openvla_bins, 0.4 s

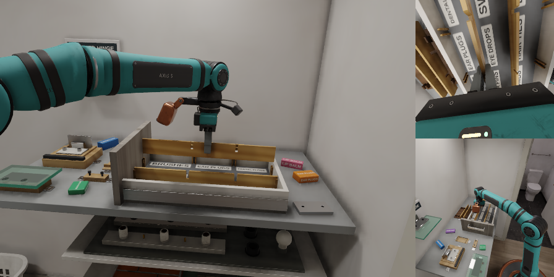R 0 32 826, -4 95 32, -8 31 -95, 5. Base. Camera 398, 3 -95 -32

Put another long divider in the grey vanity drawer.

127 135 130 128 128 128 0 128 128 128
